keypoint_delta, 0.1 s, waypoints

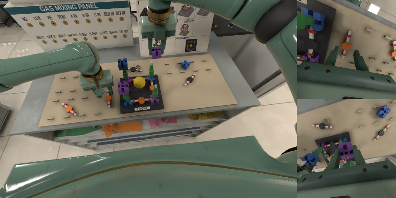R 31 318 393, 0 100 2, 99 -1 11, 36. L -194 449 272, 0 100 -1, -97 -1 -24, 44. Base. Camera 1390, 0 88 48, 100 0 0

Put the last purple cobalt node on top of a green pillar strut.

R481498479533500502463500494 L500502500500500501500500499 B500500500
